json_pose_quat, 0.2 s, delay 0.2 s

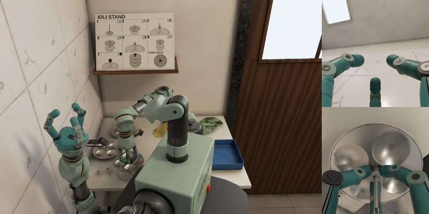R 357 -238 93, -1 0 -100, -58 81 0, 15, tips 0 -15 146, 14 8 145, -14 8 145. L 262 162 610, -26 14 96, 4 -99 15, 40, tips 0 28 146, 24 -14 147, -24 -14 146. Base. Camera -175 584 959, 34 -79 -51, -92 -39 -2
{"right": {"position": [0.357, -0.238, 0.093], "rotation": [0.003, 0.306, -0.952, -0.001], "gripper": 0.015, "thumb": [0.000, -0.015, 0.146], "index": [0.014, 0.008, 0.145], "middle": [-0.014, 0.008, 0.145]}, "left": {"position": [0.262, 0.162, 0.610], "rotation": [0.029, 0.128, -0.072, -0.989], "gripper": 0.040, "thumb": [0.000, 0.028, 0.146], "index": [0.024, -0.014, 0.147], "middle": [-0.024, -0.014, 0.146]}, "base": [0.000, 0.000, 0.000]}

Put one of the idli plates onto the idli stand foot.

{"right": {"position": [0.357, -0.238, 0.071], "rotation": [0.002, 0.306, -0.952, 0.000], "gripper": 0.017, "thumb": [0.000, -0.017, 0.146], "index": [0.015, 0.008, 0.145], "middle": [-0.015, 0.008, 0.146]}, "left": {"thumb": [0.000, 0.028, 0.147], "index": [0.024, -0.014, 0.146], "middle": [-0.024, -0.014, 0.147]}}
